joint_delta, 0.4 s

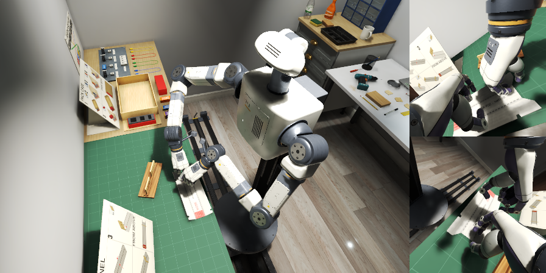R joints 47 58 -84 114 71 -48 -35, 367 -178 51, -1 -17 -99, 5 98 -17, 23, tips 15 28 124, 24 66 125, 7 66 126, -10 40 66, -21 39 59. L joints 19 8 -72 112 -14 -94 68, 363 -82 83, 1 -6 -100, -100 6 -1, 27, tips 16 -18 106, 16 -76 108, 6 -43 74, -10 -40 66, -22 -39 59. Torso joints 806. Base. Camera 632 545 1169, -31 -59 -75, -89 45 3

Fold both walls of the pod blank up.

R494518499511502506493501t500501500i500500500m500500500r500500500l500500500 L501500499499499501499499t500500500i500500500m500500500r500500499l501500500 B500500500
